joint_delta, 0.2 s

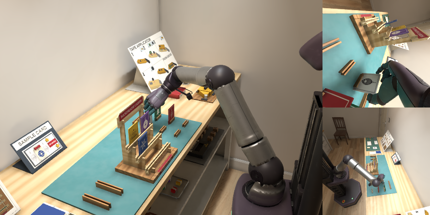R joints 34 40 -18 69 62 82 -155, 580 -297 83, 57 -11 -82, 19 98 0, 41, tips 15 8 124, 15 85 125, 6 43 72, -10 40 64, -21 39 58. Torso joints 501. Base. Camera 160 902 796, 25 -84 -47, -96 -27 -2

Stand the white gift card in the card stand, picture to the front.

R500500500500500500500485t500504500i500496500m500500497r500501497l500501497
